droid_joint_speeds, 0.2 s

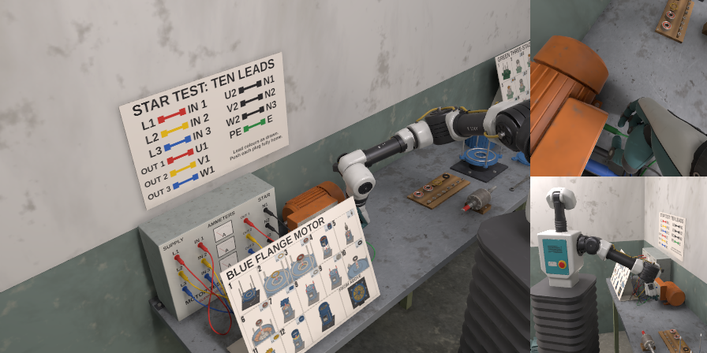R joints -14 67 94 -129 78 -8, 336 -498 53, 59 -5 -80, -76 -34 -55, 8, tips 18 30 106, 18 62 108, 7 45 64, -10 42 56, -22 41 51. Torso joints 448. Base. Camera 763 639 1004, -15 -84 -52, -97 24 -9

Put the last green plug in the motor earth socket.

[-0.26, 0.19, 0.37, 0.08, -0.04, 0.38, 0.88, 0.004, 0.007, 0.001, 0.000, 0.000, 0.000, 0.000, 0.000, 0.015, 0.000, 0.003, 0.015, 0.000, 0.000, 0.008, 0.000, 0.000, 0.000, 0.00]
